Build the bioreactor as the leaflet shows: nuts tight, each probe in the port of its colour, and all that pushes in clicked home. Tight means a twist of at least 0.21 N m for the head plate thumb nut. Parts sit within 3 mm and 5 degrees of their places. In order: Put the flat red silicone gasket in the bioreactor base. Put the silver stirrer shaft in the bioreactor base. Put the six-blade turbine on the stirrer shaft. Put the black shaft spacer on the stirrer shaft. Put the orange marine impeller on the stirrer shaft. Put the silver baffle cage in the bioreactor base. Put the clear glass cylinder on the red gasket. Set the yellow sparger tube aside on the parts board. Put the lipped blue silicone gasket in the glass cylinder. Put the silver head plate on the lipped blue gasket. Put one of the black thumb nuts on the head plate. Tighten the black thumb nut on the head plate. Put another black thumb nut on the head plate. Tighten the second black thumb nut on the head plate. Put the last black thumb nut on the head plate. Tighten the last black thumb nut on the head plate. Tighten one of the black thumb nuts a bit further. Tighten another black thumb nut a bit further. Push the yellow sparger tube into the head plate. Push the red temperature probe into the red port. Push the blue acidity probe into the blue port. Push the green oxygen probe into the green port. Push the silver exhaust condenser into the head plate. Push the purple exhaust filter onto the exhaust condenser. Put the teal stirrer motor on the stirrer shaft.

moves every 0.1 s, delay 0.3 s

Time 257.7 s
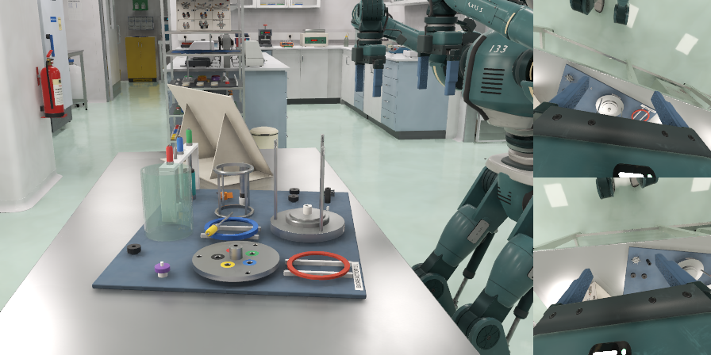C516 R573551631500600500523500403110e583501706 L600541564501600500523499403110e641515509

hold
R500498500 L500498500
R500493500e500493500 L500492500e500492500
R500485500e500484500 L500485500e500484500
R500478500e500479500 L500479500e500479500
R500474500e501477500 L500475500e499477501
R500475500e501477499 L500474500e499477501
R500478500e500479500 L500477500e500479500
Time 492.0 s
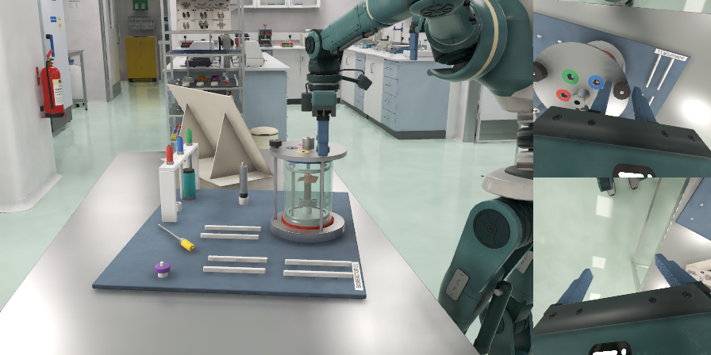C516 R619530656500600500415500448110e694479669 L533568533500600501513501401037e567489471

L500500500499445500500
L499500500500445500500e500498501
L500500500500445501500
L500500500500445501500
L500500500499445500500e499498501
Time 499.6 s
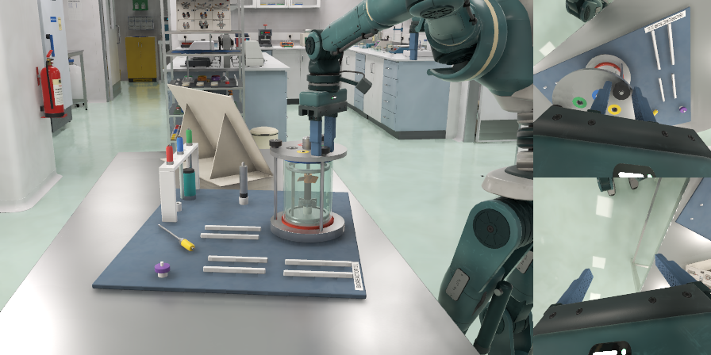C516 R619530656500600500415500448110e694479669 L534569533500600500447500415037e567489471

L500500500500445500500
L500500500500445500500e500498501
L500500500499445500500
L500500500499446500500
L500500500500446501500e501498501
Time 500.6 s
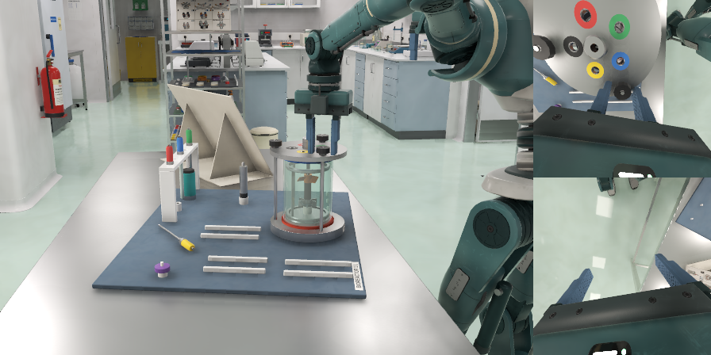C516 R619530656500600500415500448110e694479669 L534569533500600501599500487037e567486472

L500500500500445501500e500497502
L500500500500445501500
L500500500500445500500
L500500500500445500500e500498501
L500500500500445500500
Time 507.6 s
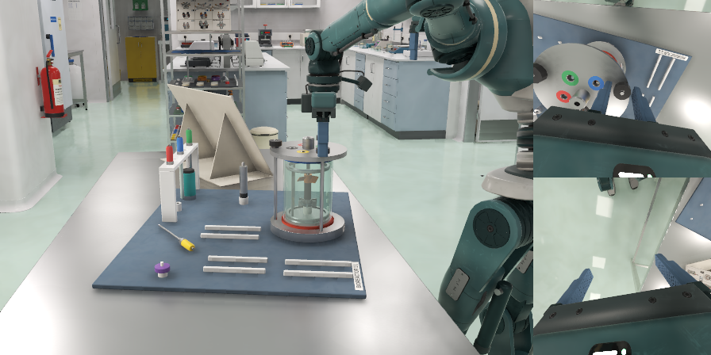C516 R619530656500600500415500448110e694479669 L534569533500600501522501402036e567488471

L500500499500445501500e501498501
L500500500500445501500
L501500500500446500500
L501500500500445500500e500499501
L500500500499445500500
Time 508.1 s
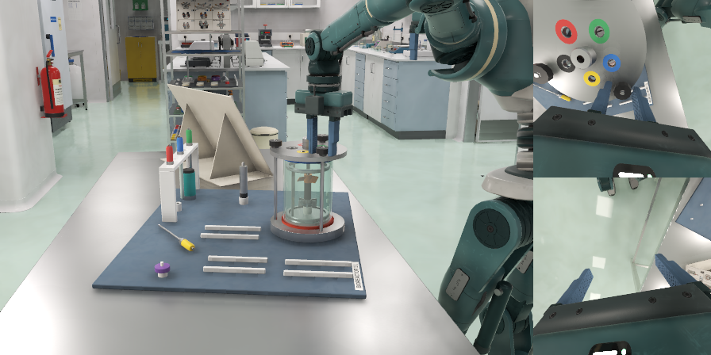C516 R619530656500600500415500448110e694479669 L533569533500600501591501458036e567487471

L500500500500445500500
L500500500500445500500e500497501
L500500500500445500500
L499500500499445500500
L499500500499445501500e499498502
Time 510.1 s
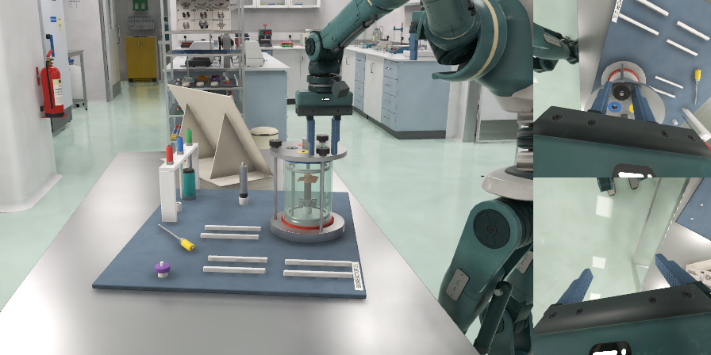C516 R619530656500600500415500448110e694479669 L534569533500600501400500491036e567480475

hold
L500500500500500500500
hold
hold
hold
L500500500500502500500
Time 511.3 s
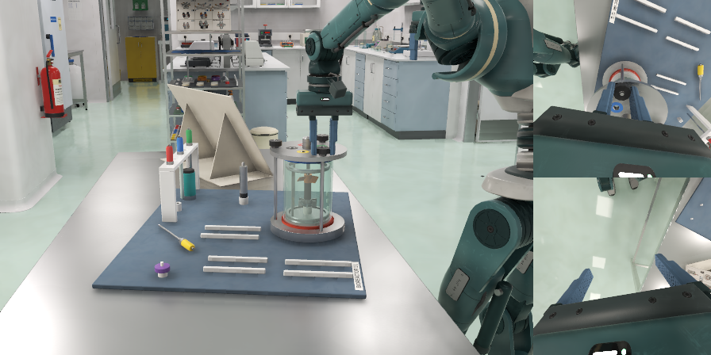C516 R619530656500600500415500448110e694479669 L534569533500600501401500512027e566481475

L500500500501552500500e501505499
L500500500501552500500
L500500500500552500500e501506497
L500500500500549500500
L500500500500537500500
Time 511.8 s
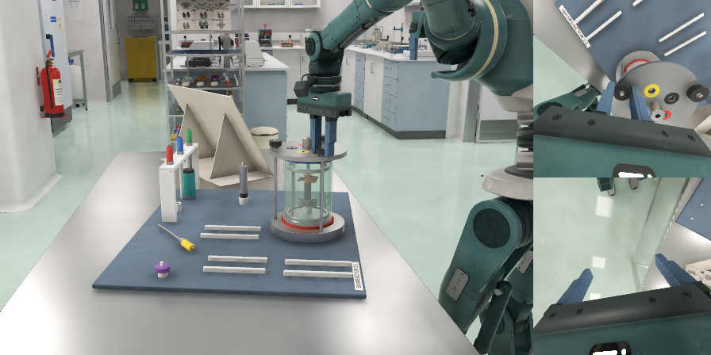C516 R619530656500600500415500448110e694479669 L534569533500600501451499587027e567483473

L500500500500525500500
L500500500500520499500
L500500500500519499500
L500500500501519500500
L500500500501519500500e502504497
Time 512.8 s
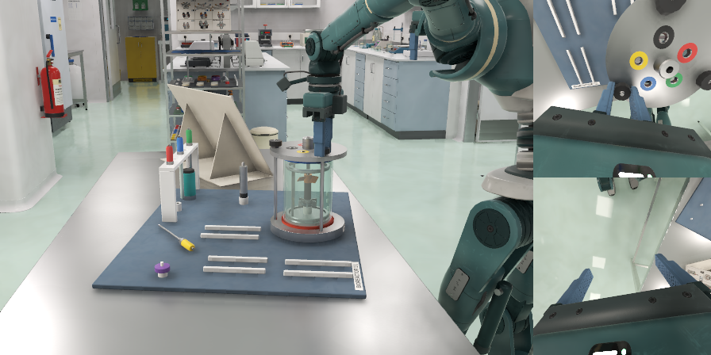C516 R619530656500600500415500448110e694479669 L534569533500600501551500586027e567485472

L500500499500519499500
L500500499500519499500e501504498
L500500499500519500500
L500500499500518500500
L500500499500518500500
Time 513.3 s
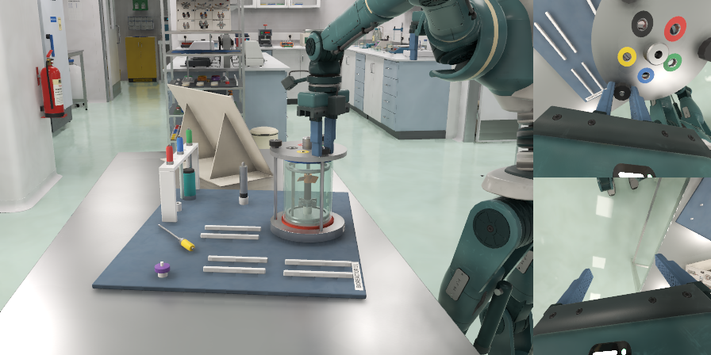C516 R619530656500600500415500448110e694479669 L534569533500600501578500563027e567486472

L500500499500519500500
L500500499500519500500
L500500499500519499500
L500500499500519499500
L500500499500519500500e501504498
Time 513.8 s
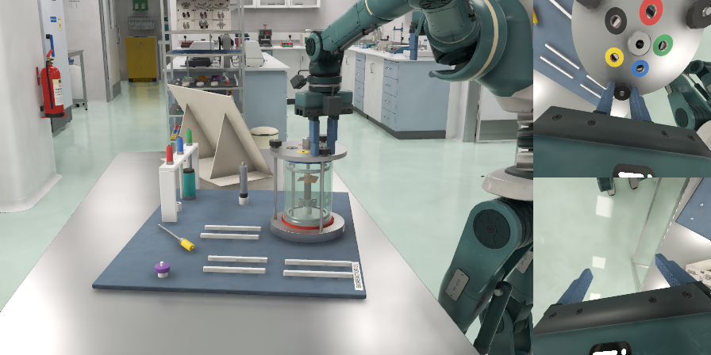C516 R619530656500600500415500448110e694479669 L534569533500600500595500532027e567486472

L500500499500519500500
L500500499500519499500
L500500499500519499500
L500500499500518500500
L500500499500518500500
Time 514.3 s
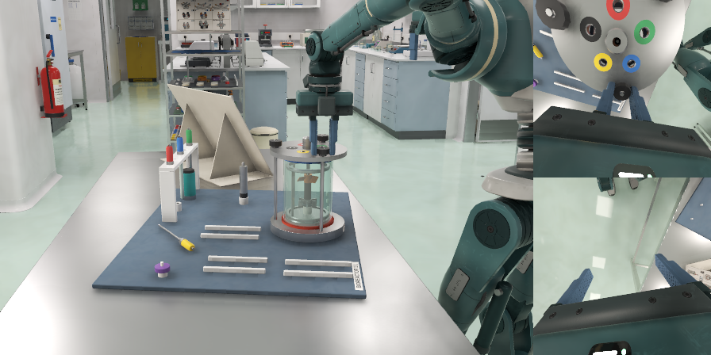C516 R619530656500600500415500448110e694479669 L534569533500600501600500494027e567487472

L500500499500519499500
L500500499500518499500
L500500499500514500500
L500500499500510500500
L499499499500507500500e500504499
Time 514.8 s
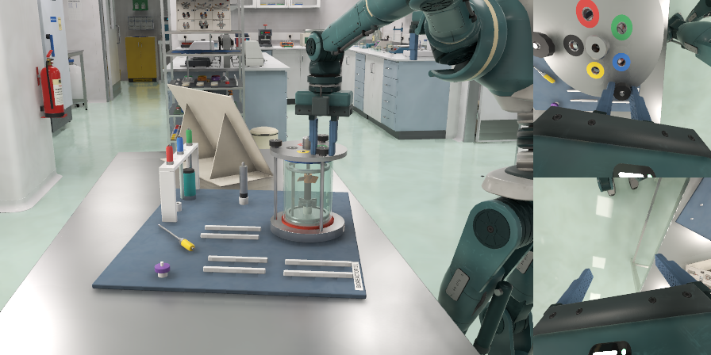C516 R619530656500600500415500448110e694479669 L534569533500600501594501465027e567487472

L499499499500507500500
L500500500500500500500
hold
hold
hold
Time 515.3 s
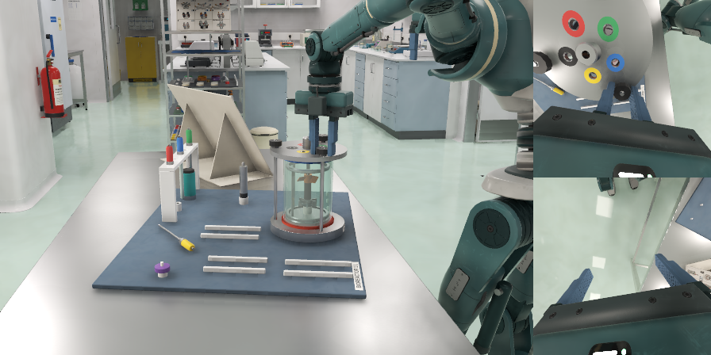C516 R619530656500600500415500448110e694479669 L534569533500600501587501451027e567488471

hold
L500500500500499500514
hold
hold
hold
hold
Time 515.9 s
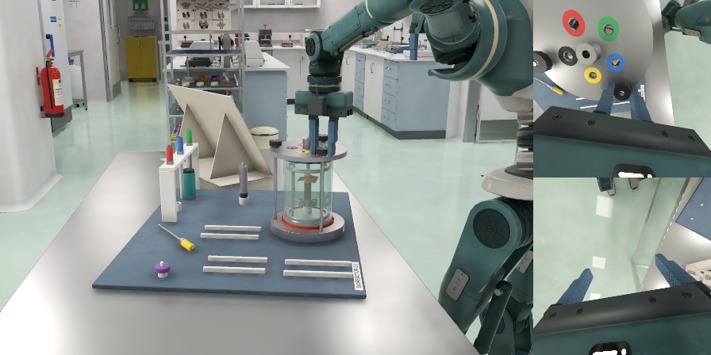C516 R619530656500600500415500448110e694479669 L534569533500600501588501453035e567488471

L500495500
L500486500
L500480500500492500500
L500479500500481500500
L499483500500475500500
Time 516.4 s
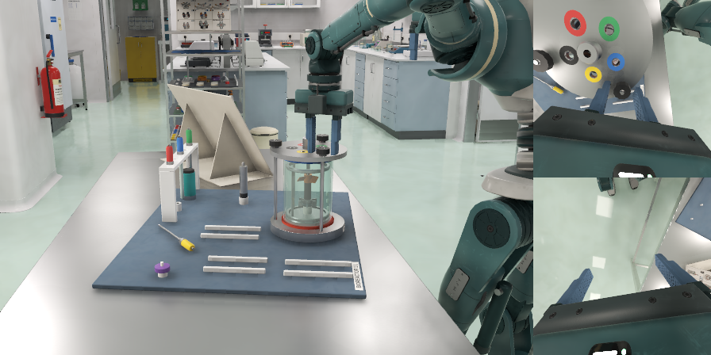C516 R619530656500600500415500448110e694479669 L534566533500600501589501454041e568487471

L498489502500475500500
L496493503500476500500
L495495503500476500500
L493496504500475500500
L492497506500473500500
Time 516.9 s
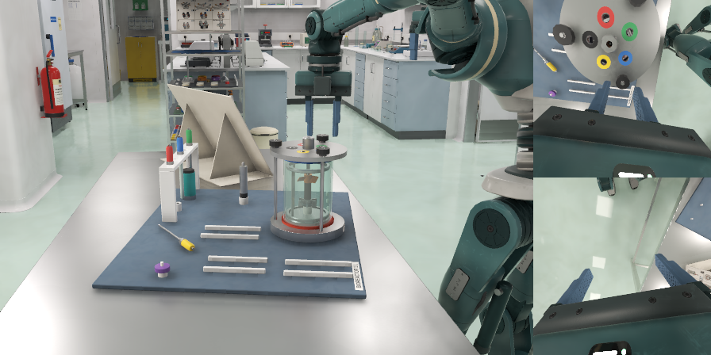C516 R619530656500600500415500448110e694479669 L533558534500600501600500497041e570484471

L490498508500469500500e489500505
L488499510500464500500
L486499511500461500500
L484500511500459500500
L484500512500458500500
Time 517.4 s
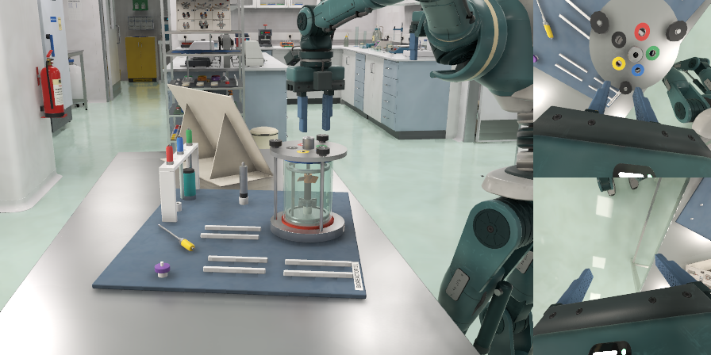C516 R619530656500600500415500448110e694479669 L527557538500600501585500552041e565483474

L484500512500459500500
L484500511500459501500e484503509
L485500511500459501500
L485500512500459500500
L485501512500459500500
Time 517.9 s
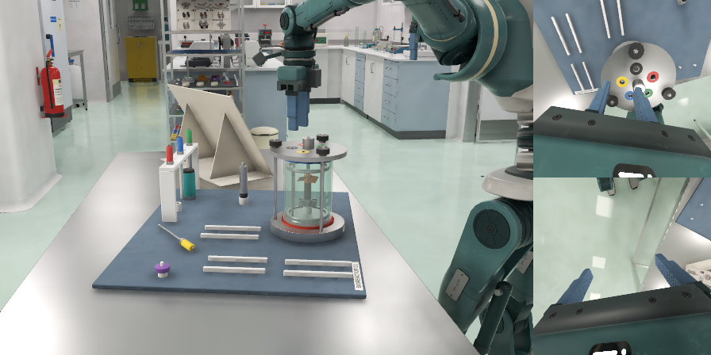C516 R619530656500600500415500448110e694479669 L520557544500600501532499595041e555483480

L486501510500461500500
L488502508500466500500
L491503507500471500500
L493504505500474501500
L495505504500476500500
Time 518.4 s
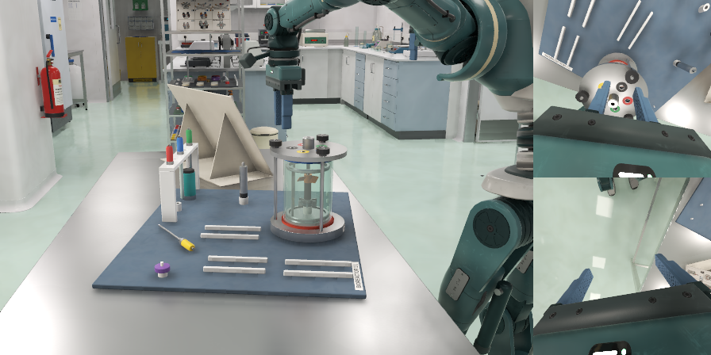C516 R619530656500600500415500448110e694479669 L512557550500600501457499590041e548484485

L496506503500476500500
L497510502500476500500
L499516501500475500500e496505502
L500520500500481500500
L500520500500490500500
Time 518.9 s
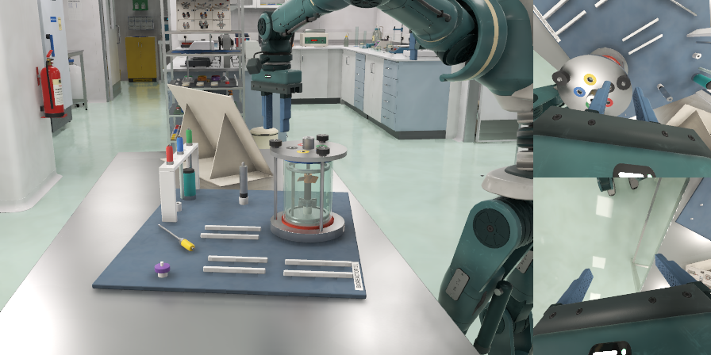C516 R619530656500600500415500448110e694479669 L509561551499600501425499566041e545485488

L500514500
L500506500
L500501500
hold
hold
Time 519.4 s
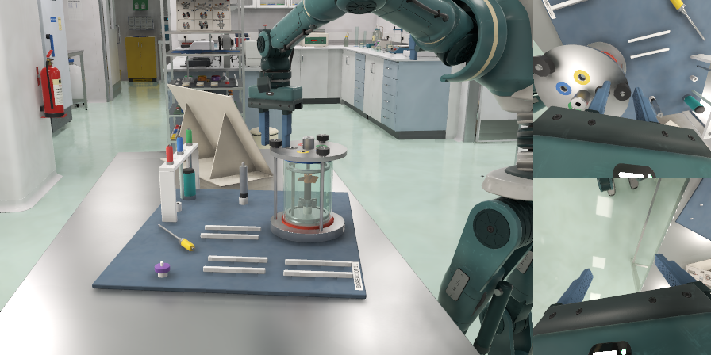C516 R619530656500600500415500448110e694479669 L509569551500600501414499550041e543487489

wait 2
L500500501500500500460
L500500502
L500500502
L501500501500501500500
L501500501500508500500
L501500501500518500500
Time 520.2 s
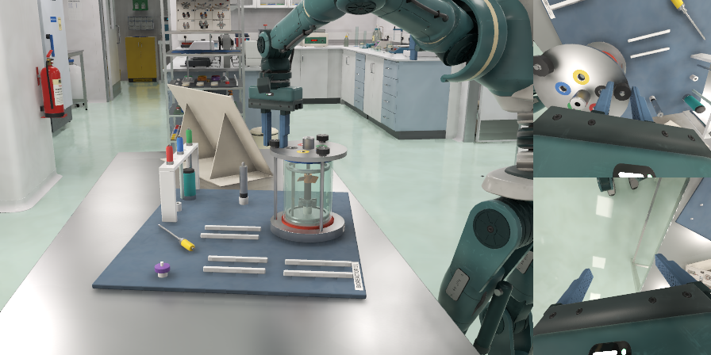C516 R619530656500600500415500448110e694479669 L509569552500600501414499551027e543488489

L501500501500531500500
L501500501500542500500
L501500501500548500500
L501500501500549500500
L501500501500549500500
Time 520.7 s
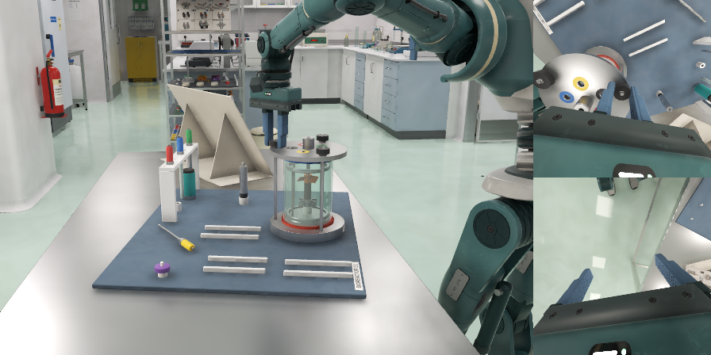C516 R619530656500600500415500448110e694479669 L509569552499600501435499576026e543488489

L501500501500549500500e500505498
L501500501500549500500
L501500501500549500500
L501500500500550500500
L501500500500549500500
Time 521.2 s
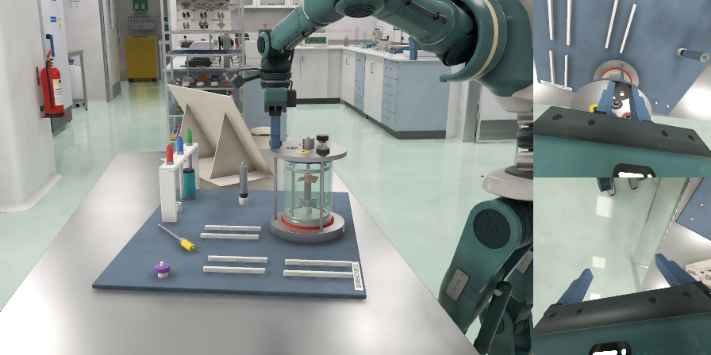C516 R619530656500600500415500448110e694479669 L509569552499600501518499598026e543490489

L501500500500548500500
L501500500500547500500e500504498
L501500500500537500500
L501500500500526500500
L500500500500520500500
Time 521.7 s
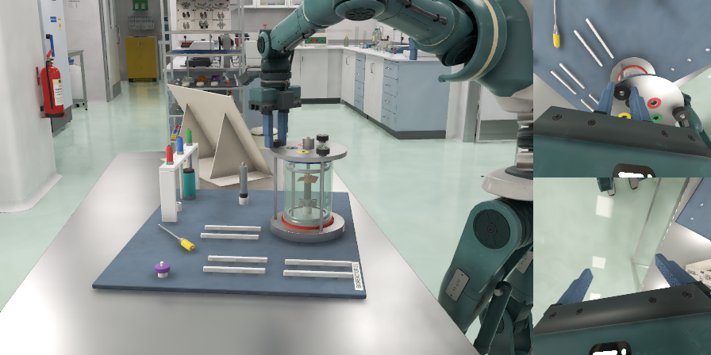C516 R619530656500600500415500448110e694479669 L509569552499600501592500540026e542491488

L500500500500519500500
L500500500500519500500
L500500500500519500500
L500500500500519500500
L500500500500518500500
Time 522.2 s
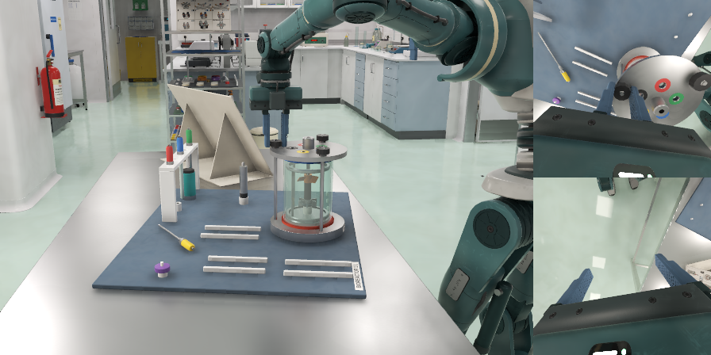C516 R619530656500600500415500448110e694479669 L509569552500600501600500500026e542491488

L500500500500514500500
L500500500500510500500
L500500500500507500500
L500500500500506500500
L500500500500507500500
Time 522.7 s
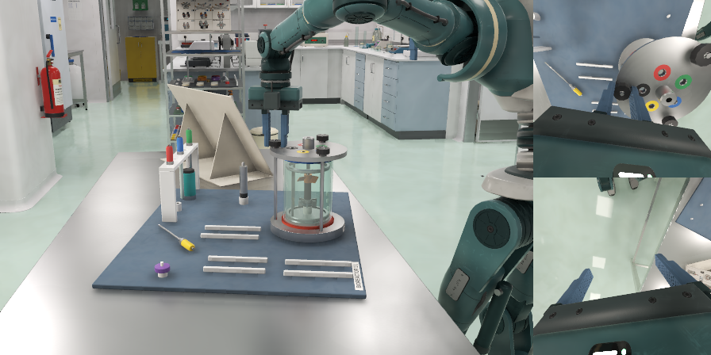C516 R619530656500600500415500448110e694479669 L509569552500600501596501474026e542491488

L500500500500507500500
L500500500500507500500
L500500500500507500500
L500500500500507500500
L500500500500507500500
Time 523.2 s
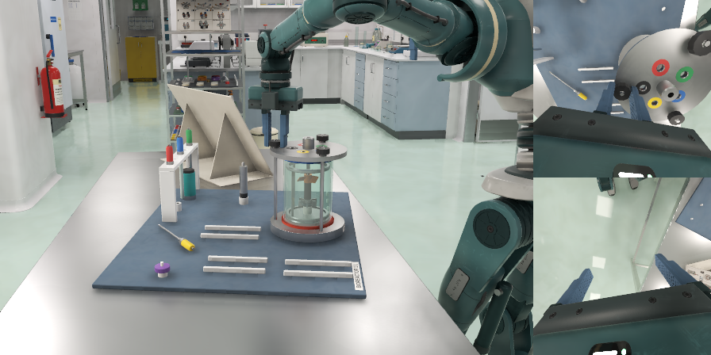C516 R619530656500600500415500448110e694479669 L509569552500600501593501463026e542491488

L500500500500507500500
L500500500500507500500
L500500500500507500500
L500500500500507500500
L500500500500507500500
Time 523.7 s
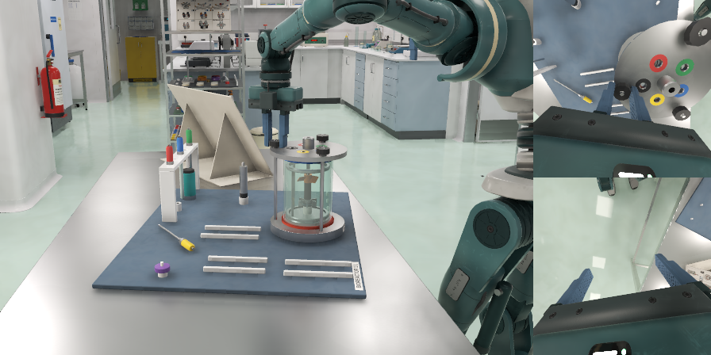C516 R619530656500600500415500448110e694479669 L509569552500600501588501452026e542491488

L500500500500507500500
L500500500500507500500
L500500500500507500500
L500500500500507500500e501503497
L500499500500507500500
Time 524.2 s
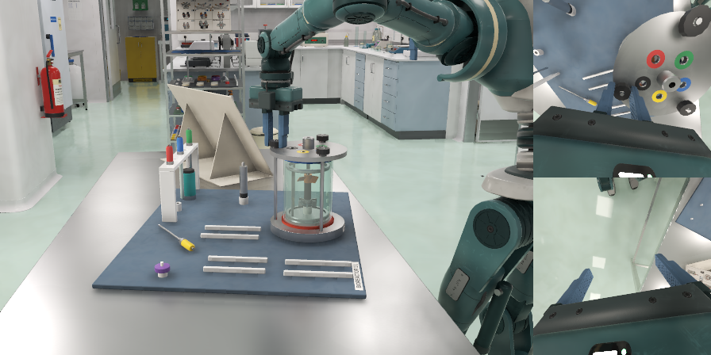C516 R619530656500600500415500448110e694479669 L509569552500600501582501442026e542491488

L500499500500507500500
L500499500500507500500
L500499500500507500500
L500499500500508500500
L500499500500513500500
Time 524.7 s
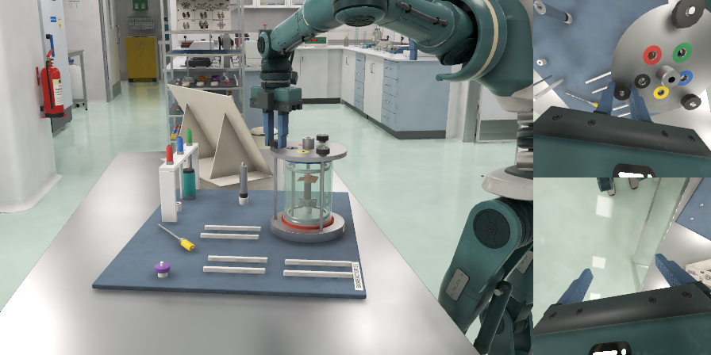C516 R619530656500600500415500448110e694479669 L509569552500600501575501433026e542492488

L500499500500517500500
L500499500500519500500
L500499500500519500500
L500500500500494500500
hold
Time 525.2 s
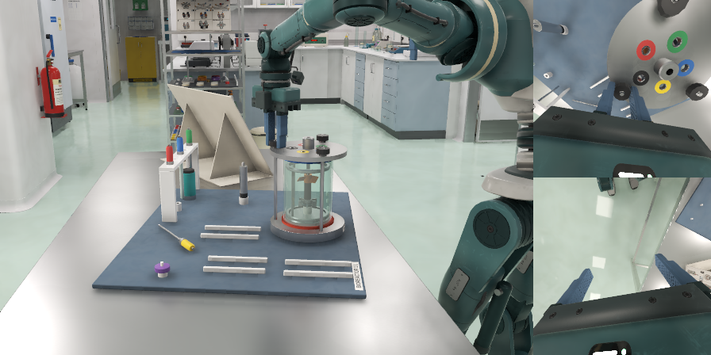C516 R619530656500600500415500448110e694479669 L509569552500600501559501419026e542492488

hold
hold
hold
L500500500500499500515
hold
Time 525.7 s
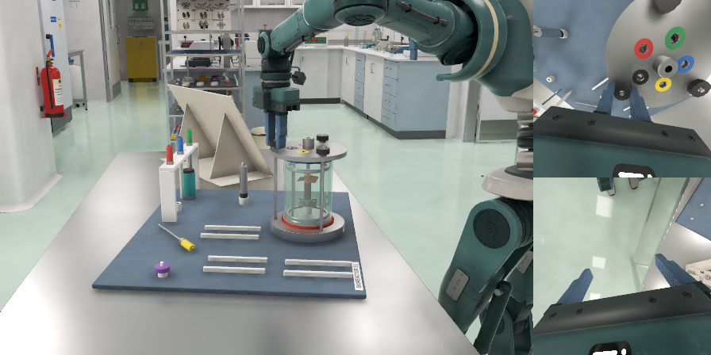C516 R619530656500600500415500448110e694479669 L509569552500600501560501420026e542492488

hold
hold
L500496500
L500487500500499500500
L501481500500494500500
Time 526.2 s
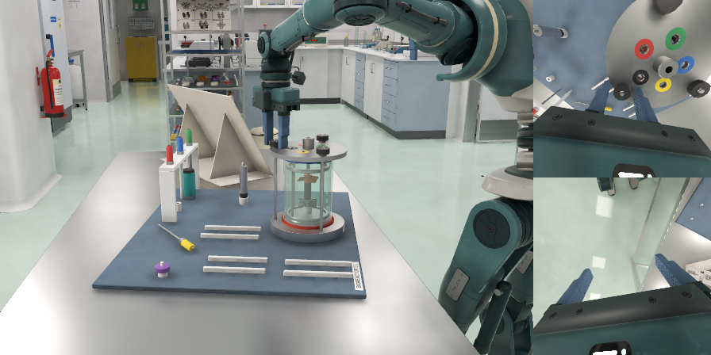C516 R619530656500600500415500448110e694479669 L509569552500600501560501420041e542492488

L501479500500483500500
L501482501500476500500
L502487502500474500500
L505492502500475500500
L507495503500476500500
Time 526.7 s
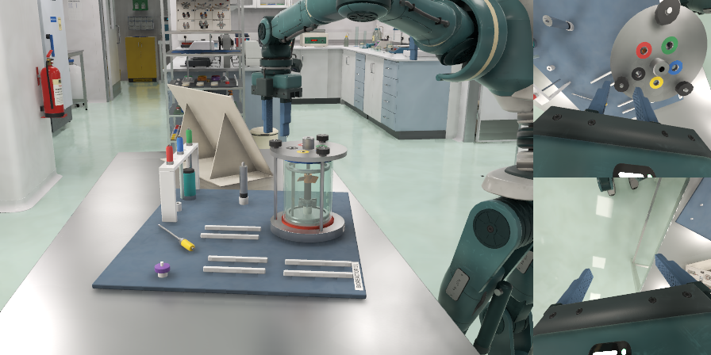C516 R619530656500600500415500448110e694479669 L510560552499600501576501435041e544490487

L508496504500474500500
L510497506500469500500
L513498508500465500500e500500499
L516499509501462500500e499502501
L518500510501459500500e499499502
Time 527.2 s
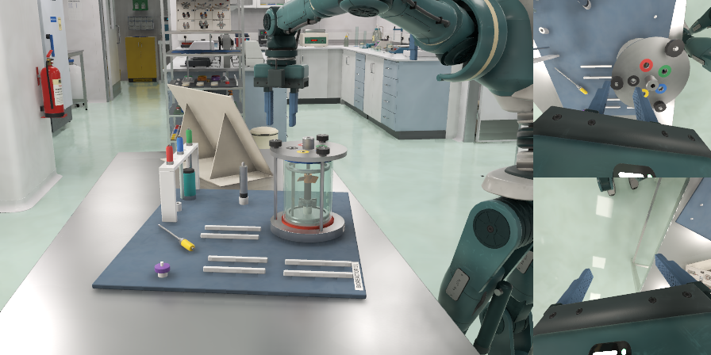C516 R619530656500600500415500448110e694479669 L513557554499600501598501479041e545488487

L519500510500458500500
L519500510500458500500
L519500510500458499500
L518500510500457499500
L518500510500457500500
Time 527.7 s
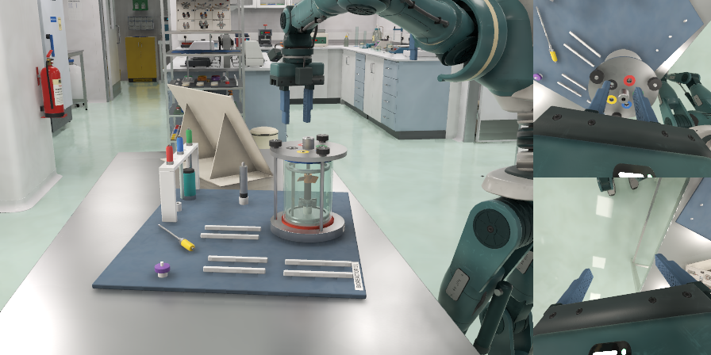C516 R619530656500600500415500448110e694479669 L523557559499600501586500551041e544488488

L518501510500459500500
L516502508500462500500
L512503507500466500500
L509503506501470500500
L508504504501474500500
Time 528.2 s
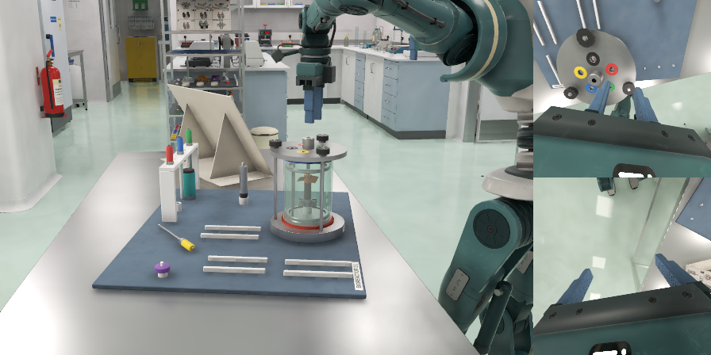C516 R619530656500600500415500448110e694479669 L533557564499600501522500598041e541488491

L506506503500476500500
L504510502500476499500
L502516501500474499500
L501520500500478500500
L500521500500488500500
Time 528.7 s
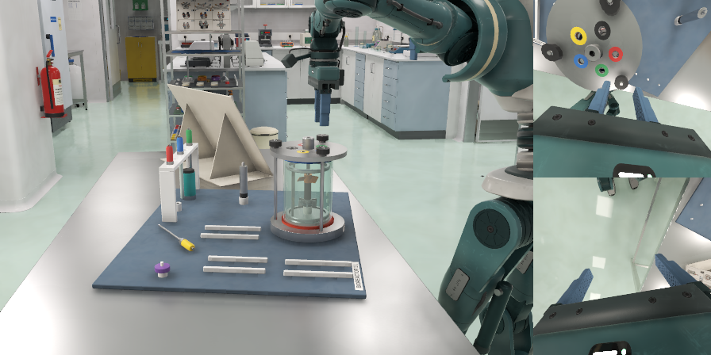C516 R619530656500600500415500448110e694479669 L536560566499600501478499598041e539489493

L500516500500496500500
L500508500
hold
hold
hold
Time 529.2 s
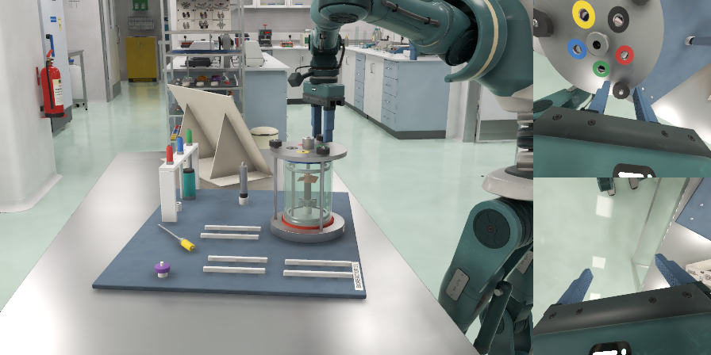C516 R619530656500600500415500448110e694479669 L537569566500600501458499591041e537491494

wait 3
L500500499500500500460
L500499499
hold
L500499500500501500500
L500500500500508500500
L500500500500518500500
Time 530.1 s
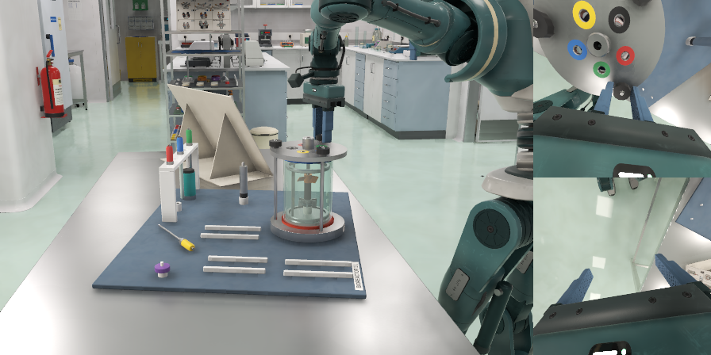C516 R619530656500600500415500448110e694479669 L537569566500600501458499591027e538491494

L500500500500533500500e500503498
L500500500500546500500
L500500500500552500500
L500500500500553500500
L500500500500554500500
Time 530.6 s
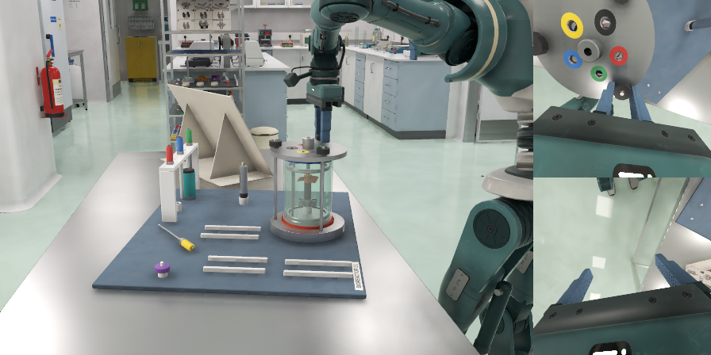C516 R619530656500600500415500448110e694479669 L537569566500600501503499600027e537492494

L500500500500554500500
L500500500500554500500
L500500500500554500500
L500500500500554500500
L500500500500551500500
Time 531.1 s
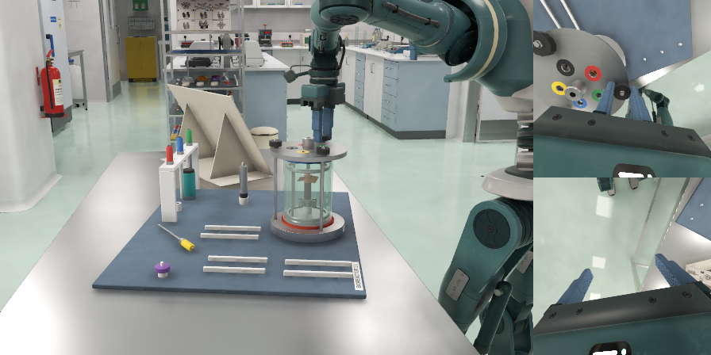C516 R619530656500600500415500448110e694479669 L537569566500600501585500552027e537492494

L500499500500539500500
L500499500500527500500
L500499500500521500500
L500499500500519500500
L500499500500518500500
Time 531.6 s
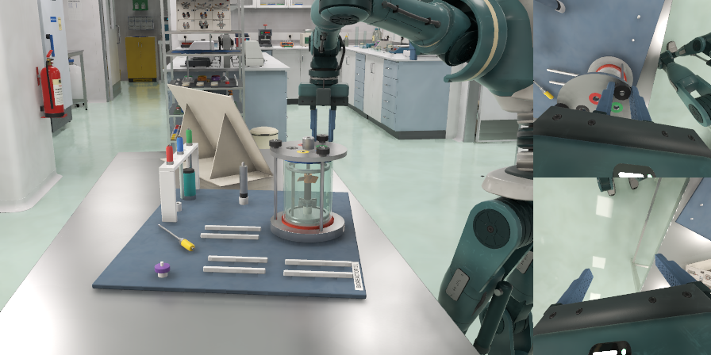C516 R619530656500600500415500448110e694479669 L537569566500600501598500480027e538492494

L500499500500518500500
L500499500500519500500e500504499
L500499500500519500500
L500499500500519500500
L500499500500519500500
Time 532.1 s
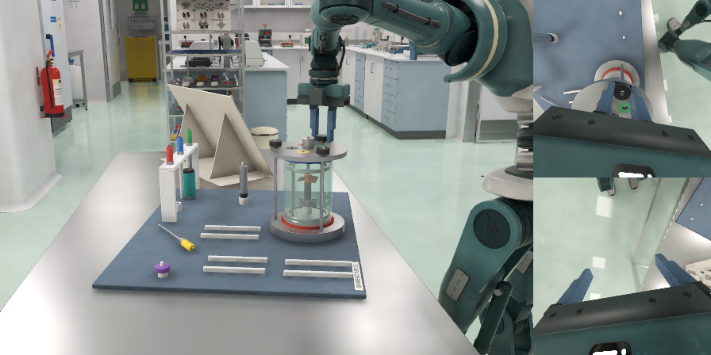C516 R619530656500600500415500448110e694479669 L537569566500600501583501444027e538492494

L500499500500519500500
L500499500500519500500
L500499500500519500500
L500499500500519500500
L500499500500519500500
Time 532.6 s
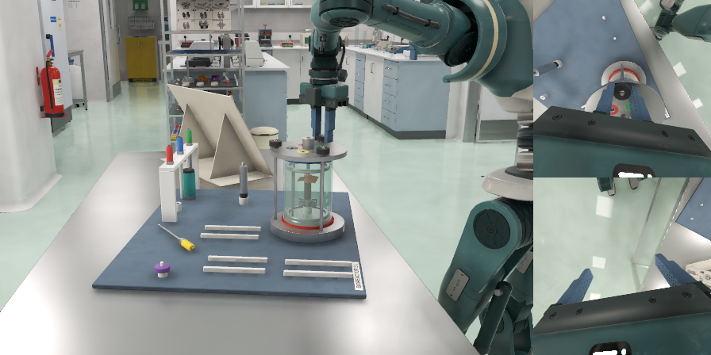C516 R619530656500600500415500448110e694479669 L537569566500600501561501421027e538493494

L500499500500518500500
L500499500500514500500
L500499500500509500500
L500499500500507500500
L500499500500506500500
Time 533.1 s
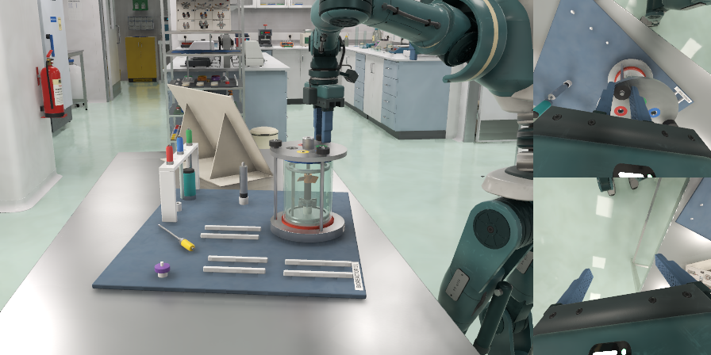C516 R619530656500600500415500448110e694479669 L537569566500600501530501405027e538493494

L500500500500506500500
L500500500500508500500
L500500500500512500500
L500500500500516500500
L500500500500514500500
